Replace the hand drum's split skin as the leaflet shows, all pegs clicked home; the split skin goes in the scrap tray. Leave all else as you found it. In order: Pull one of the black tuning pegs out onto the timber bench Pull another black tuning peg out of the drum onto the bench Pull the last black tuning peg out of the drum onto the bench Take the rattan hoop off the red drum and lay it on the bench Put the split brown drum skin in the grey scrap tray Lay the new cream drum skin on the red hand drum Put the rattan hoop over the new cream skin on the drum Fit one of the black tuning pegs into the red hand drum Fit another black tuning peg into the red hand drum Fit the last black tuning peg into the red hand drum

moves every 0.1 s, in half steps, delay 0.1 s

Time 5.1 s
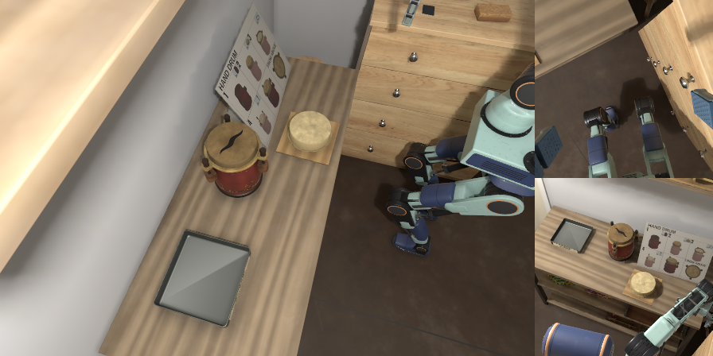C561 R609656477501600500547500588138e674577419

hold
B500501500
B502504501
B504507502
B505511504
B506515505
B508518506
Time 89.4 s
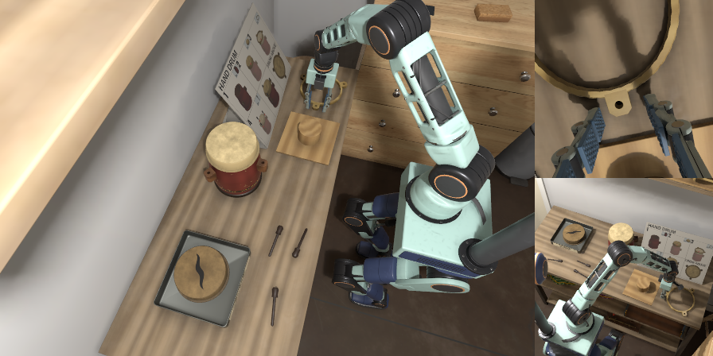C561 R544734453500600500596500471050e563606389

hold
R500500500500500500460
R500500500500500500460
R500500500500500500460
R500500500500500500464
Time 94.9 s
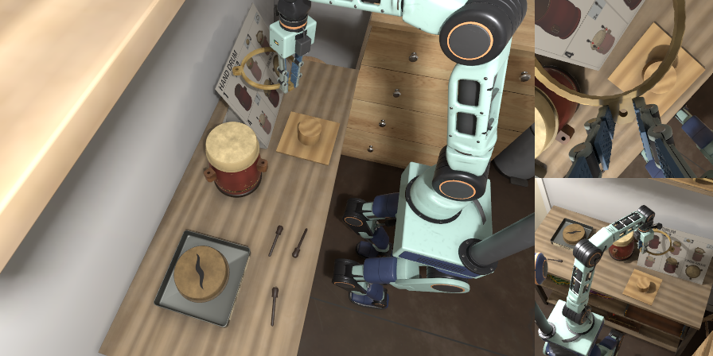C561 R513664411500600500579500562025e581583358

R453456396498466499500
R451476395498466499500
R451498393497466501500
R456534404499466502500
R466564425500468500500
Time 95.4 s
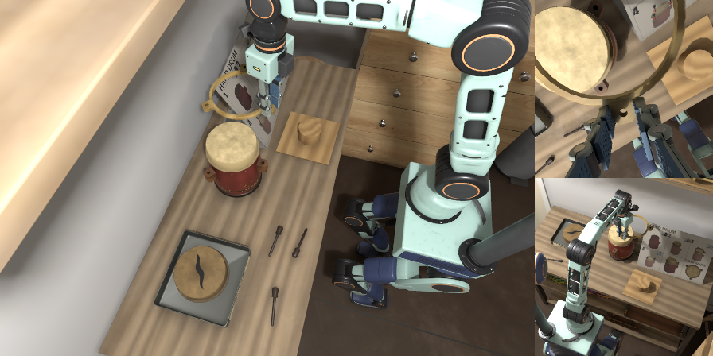C561 R499659381500600500552500586025e581581350

R478576454500472500500
R487574476499478502500
R496564491499482502500
R498554495499484502500
R499530497
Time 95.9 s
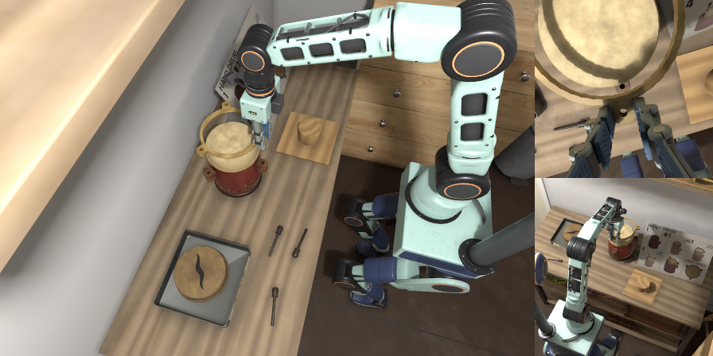C561 R495676374500600500534500594025e577583350

R500508500500498500500
hold
hold
hold
R500504500499500502500
R500510500
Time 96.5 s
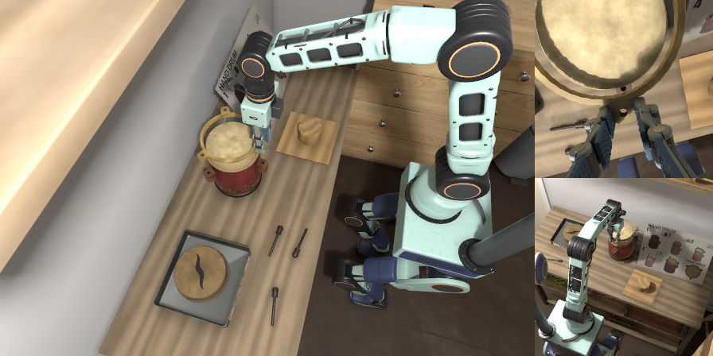C561 R495679373500600500532500595025e576583350

R500510500501500503500
R500510500
R502510501
R500510500
R500510500
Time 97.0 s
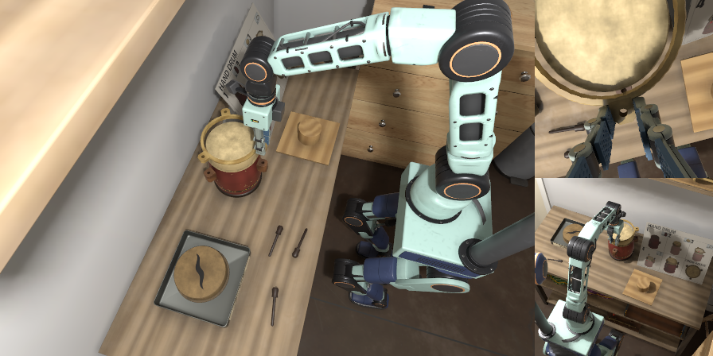C561 R495682373499600500532500595025e576583350

R500510500
R500510500
R500510500
R500512500
R500510500
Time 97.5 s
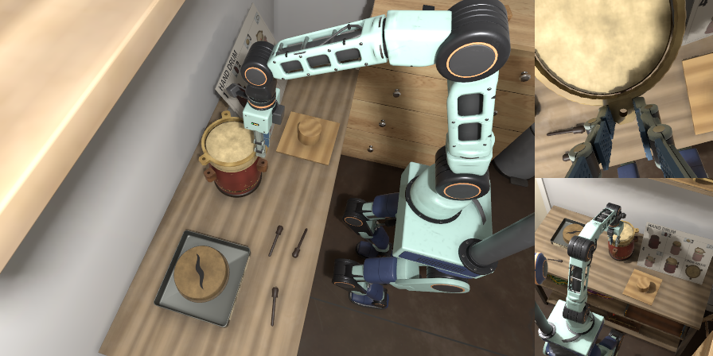C561 R495684373499600500532500595025e575584350

R500510500
R500510500
R500512500
R500510500
R500510500
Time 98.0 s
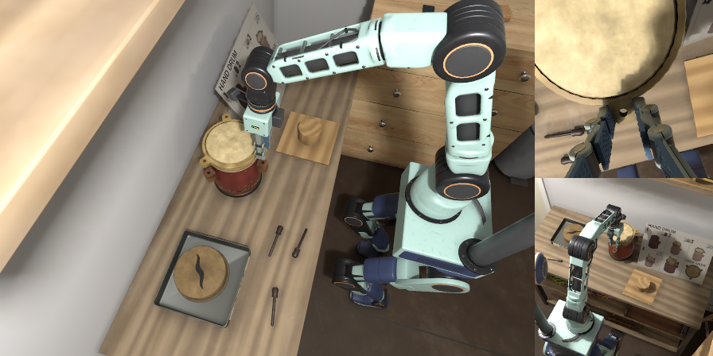C561 R495687373499600500532500595025e574584351

R500510500
R500510500
R500510500
R500510500
R500510500
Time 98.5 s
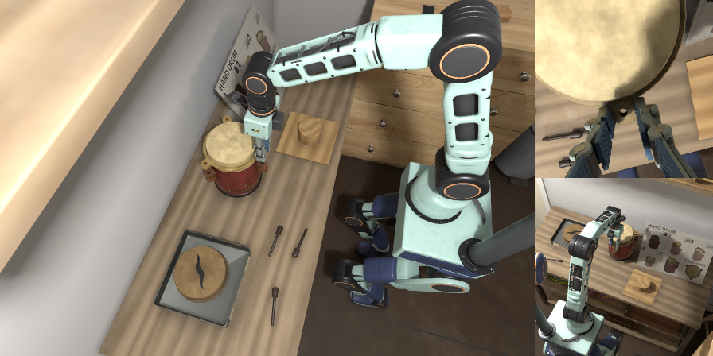C561 R495690373499600500532500595025e573585351

R500510500
R500510500
hold
hold
R500500500
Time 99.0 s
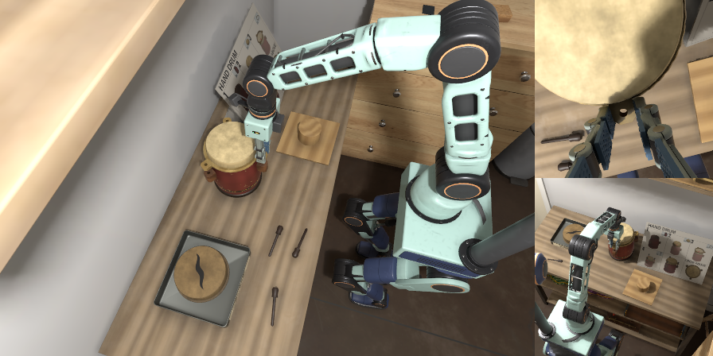C561 R495692373498600500532500595025e573585351

hold
hold
hold
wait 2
R500502500500500500515
hold
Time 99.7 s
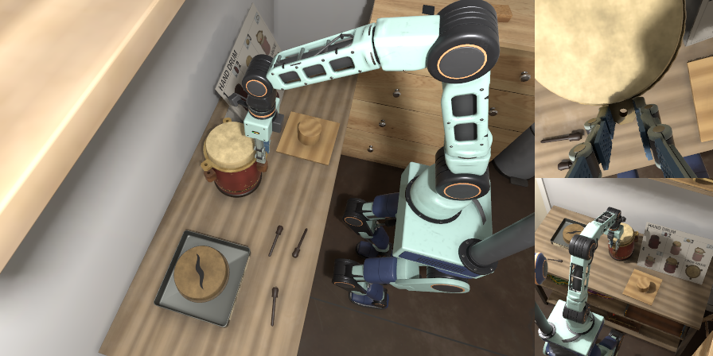C561 R495692373499600500532500595025e573585351

hold
hold
hold
hold
R500486500
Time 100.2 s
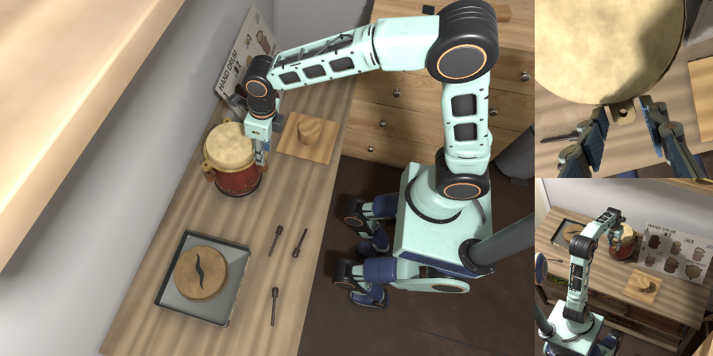C561 R495692373499600500532500595040e573585351

R502464501
R503452486495508502497
R505456462486522502500
R506476434478532500500
R509504411472538497500
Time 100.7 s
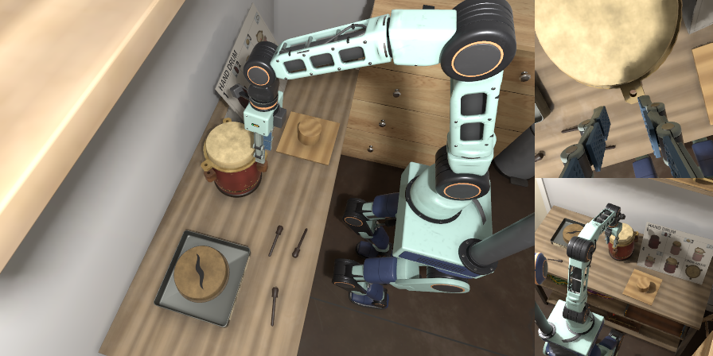C561 R496682366497600491545509589037e578583350

R512526394469544496500
R513538393468544493500
R511544396467544490500
R510550400466544488500
R510552400467542486500
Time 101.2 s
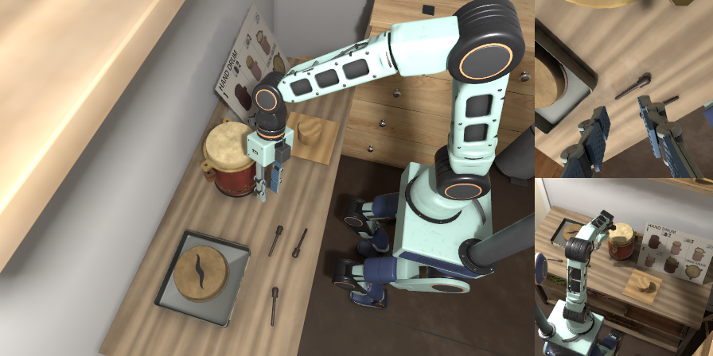C561 R499691340496594467574525562037e578582348

R511556401467540486500
R510558404466540483500
R511560407465538480500
R509562411466536479500
R508564412467536477500
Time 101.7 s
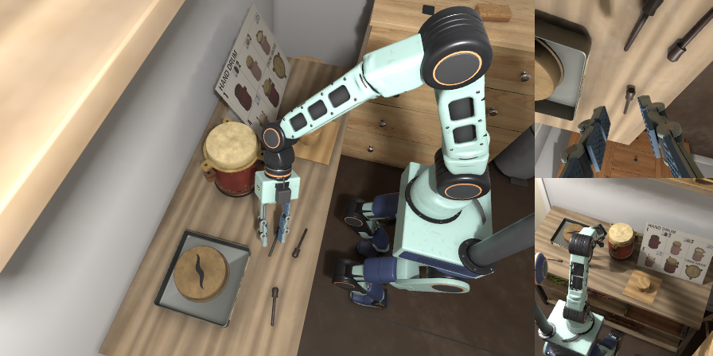C561 R502708311493579439596522518037e566588350

R506564420470532476500
R504560433473526478500
R503556445476522481500
R502548461481518484500
R502536474486512488500
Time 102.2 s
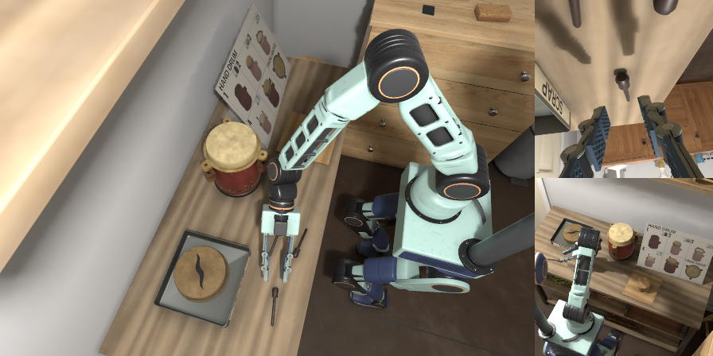C561 R503724294492565424600502491037e550601354

R500518491
R500504500498502499500
hold
hold
R499518493
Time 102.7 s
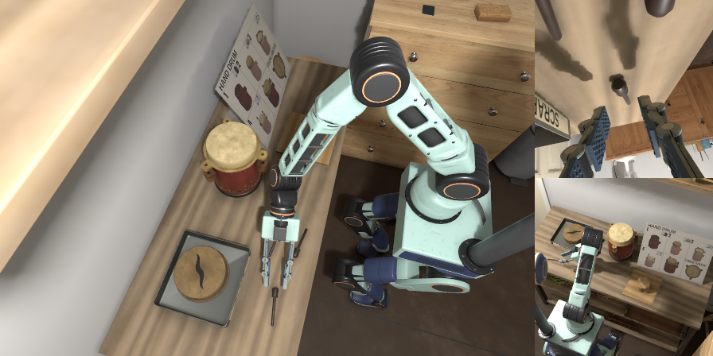C561 R503726293491562422599500488037e548603356

R497534487502498501500
R497536487
R498528490
R500522491
R499518493
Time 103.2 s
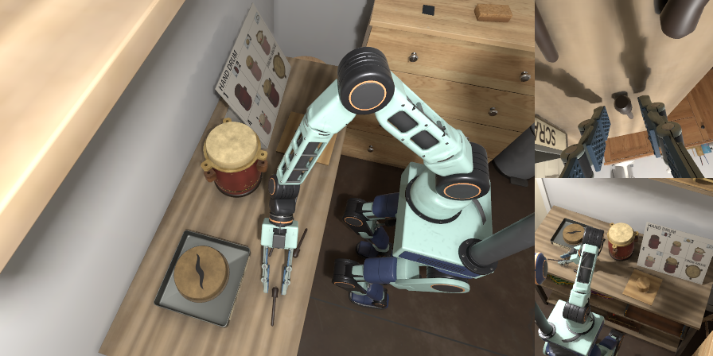C561 R503733290492563423599500489037e543608356

R499510497
hold
hold
R500504500502500501463
hold
hold
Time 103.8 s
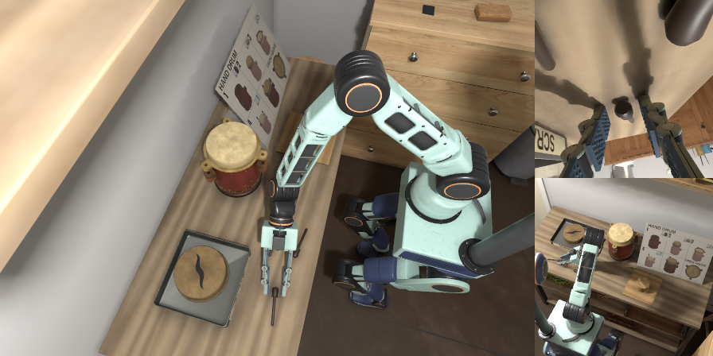C561 R503735289492563423599500490035e542610356

hold
hold
hold
hold
hold
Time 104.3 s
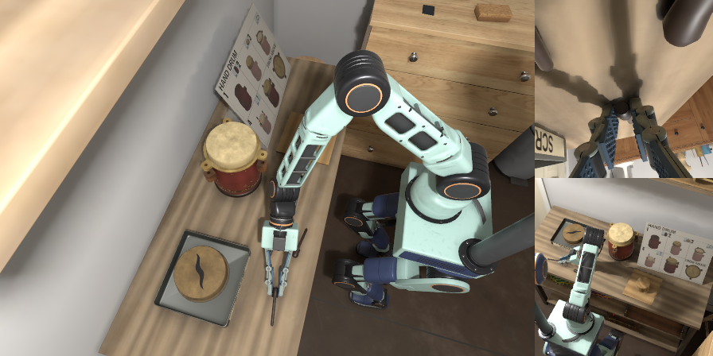C561 R503735289492563423599500490017e542610356

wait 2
R497488501
R496470503501498503500
R494444513506488519500
R485430526511476537500
R478424540515470546500
